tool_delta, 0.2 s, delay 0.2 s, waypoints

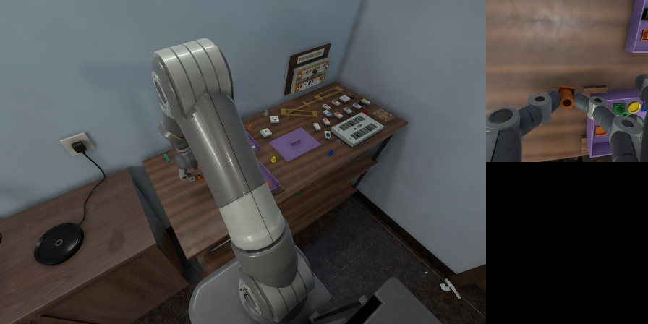R -187 743 556, 11 99 7, 86 -13 49, 12, tips 0 -19 175, 30 95 176, 0 16 178, -30 98 175. Base. Camera 843, 0 76 65, 100 0 0

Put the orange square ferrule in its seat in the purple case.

R444542505499492554488t500508497i500500500m500486495r500500500 B500500500
